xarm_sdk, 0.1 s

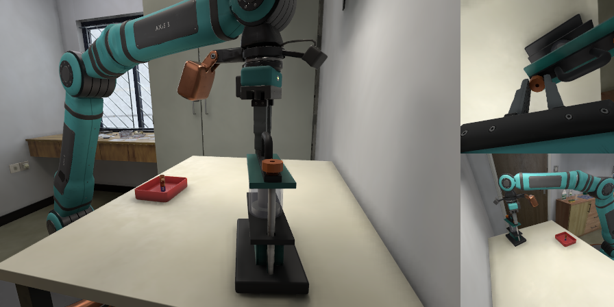R 861 -154 1019, 0 1 -100, 2 -100 -1, 24. Camera 961 -565 1090, -36 91 -22, 93 36 -2
arm.set_servo_cartesian([861.0, -154.2, 1019.2, -179.7, 0.1, 1.3])
arm.set_gripper_position(187)

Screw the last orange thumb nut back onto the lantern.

arm.set_servo_cartesian([861.1, -153.7, 1019.0, -180.1, 0.2, 1.4])
arm.set_gripper_position(265)
